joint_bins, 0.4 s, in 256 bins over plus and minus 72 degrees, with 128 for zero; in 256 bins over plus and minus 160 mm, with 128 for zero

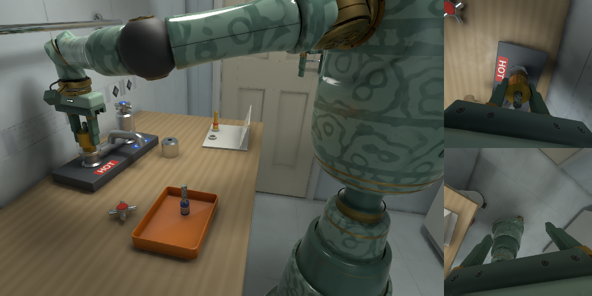R joints 93 54 -88 117 -127 111 -153, 414 -232 203, 0 0 -100, 0 -100 0, 110. L joints 60 70 -59 63 112 -100 146, 439 605 105, 0 0 -100, 82 57 0, 41. Torso joints 392. Base. Camera -266 698 409, 72 -53 -45, -58 -81 3

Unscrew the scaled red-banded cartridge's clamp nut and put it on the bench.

128 128 128 128 128 128 128 255 128 134 129 140 124 131 134 71 128 128 128 128
